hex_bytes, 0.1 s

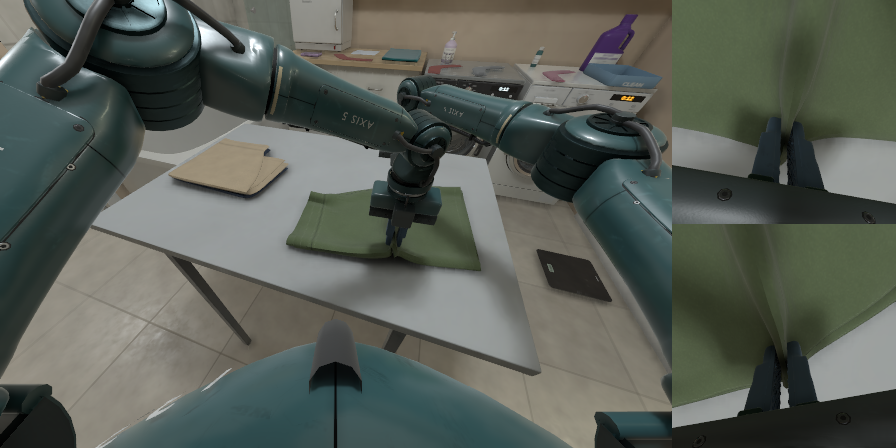R 161 343 509, -1 100 0, -97 -1 23, 8. L 118 343 301, 1 100 0, 97 -1 -24, 8. Base. Head 0 45. Camera 1196, 0 71 71, 100 0 0

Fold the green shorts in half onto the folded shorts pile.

8018007BF800800800EF88038007BF800800800F53800800800800800
